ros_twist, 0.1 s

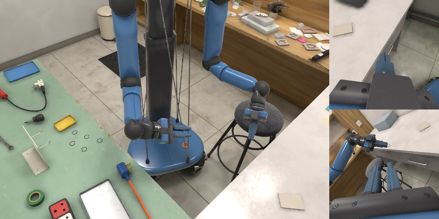R 507 -66 209, 10 96 -27, 86 -22 -47, 16. L 542 237 114, 64 -41 -64, -66 -72 -20, 1. Base. Camera 1107 -368 1018, -66 22 -72, 29 96 2

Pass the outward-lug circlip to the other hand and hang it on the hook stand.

right_twist: {linear: {x: 0.024, y: 0.060, z: -0.008}, angular: {x: 0.11, y: -0.16, z: 0.04}}
right_gripper: {position: 0.016}
left_twist: {linear: {x: -0.009, y: -0.058, z: 0.032}, angular: {x: -0.62, y: 0.20, z: -0.33}}
left_gripper: {position: 0.000}
cmd_vel: {linear: {x: 0.000, y: 0.000}, angular: {z: 0.00}}
